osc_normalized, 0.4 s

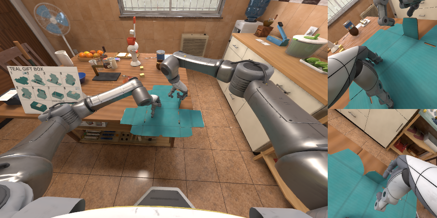R 676 -58 88, 1 24 -97, 0 -97 -24, 27, tips 15 20 122, 17 79 123, 7 47 80, -11 44 71. L 639 75 16, 2 -5 -100, -98 22 -3, 104, tips 9 11 133, 25 -113 135, 7 -115 135, -11 -113 131. Base. Head 2 47. Camera 133 4 571, 68 3 -74, 4 -100 0

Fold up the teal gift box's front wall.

[-0.460, -0.257, 0.071, 0.081, -0.026, -0.575, 0.47, 0.000, 0.000, 0.000, -0.001, 0.006, 0.006, 0.000, 0.000, 0.000, 0.000, 0.000, 0.000, 0.000, -0.002, 0.000, 0.000, 0.000, 0.000, -0.79, 0.000, 0.000, 0.000, 0.000, 0.000, 0.000, 0.000, 0.013, 0.000, 0.000, 0.000, 0.000, 0.000, 0.000, 0.000, 0.000, 0.000]
